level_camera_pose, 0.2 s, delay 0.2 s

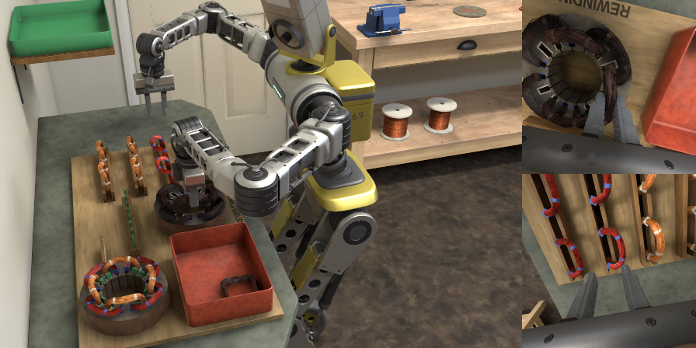R -317 855 1666, 0 100 0, -96 0 -27, 32. L -179 904 1283, -2 99 11, 27 11 -96, 12. Base. Camera 1028, -1 54 84, 100 1 0
R421714667500600500404500473032 L455726571498599511527511404012 B500500500

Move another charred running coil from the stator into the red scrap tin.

L456715568497599512527512404000
